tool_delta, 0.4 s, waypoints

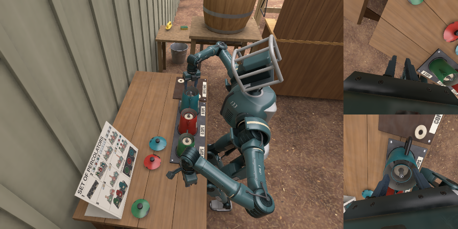R 133 890 1129, 0 100 0, 94 0 34, 63. L 69 881 425, -1 100 0, -25 0 97, 24. Base. Camera 1103, 0 72 69, 100 0 0

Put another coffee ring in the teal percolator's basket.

R651530535500500500506 L500500500 B500500500
